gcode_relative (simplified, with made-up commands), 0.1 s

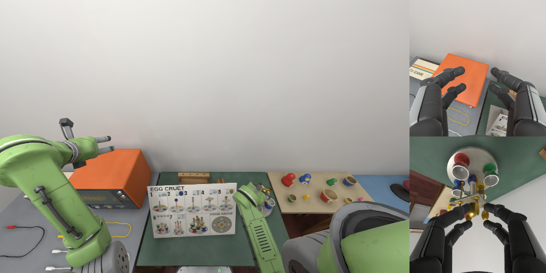R 375 -330 982, 35 -56 -75, 85 53 0, 22, tips 18 -19 146, 18 19 147, -18 19 146, -18 -19 147. L 506 318 1303, 76 12 -64, 15 -99 0, 46, tips 18 31 146, 18 -32 146, -18 -31 147, -18 31 146. Base. Camera 113 -13 1671, 72 -11 -69, -16 -99 0

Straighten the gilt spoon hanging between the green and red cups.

T2 G91 G1 X0.0 Y0.0 Z0.0 A0.0 B0.0 C0.0 S46.1
